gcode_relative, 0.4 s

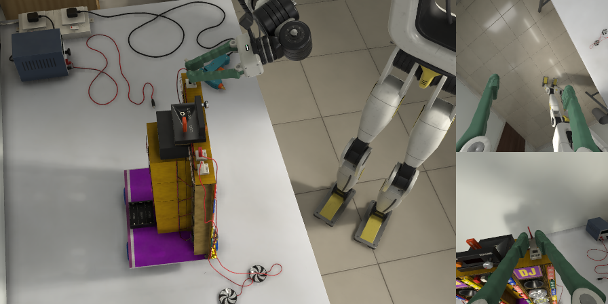R 641 -463 548, 62 -72 -31, -76 -65 -3, 12. L 566 477 788, 4 0 -100, 0 -100 0, 124. Camera 1373 29 1580, -48 -25 -84, -53 85 5

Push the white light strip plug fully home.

T1 G91 G1 X-2.8 Y1.5 Z1.8 A-3.9 B-4.9 C0.1 S0.3
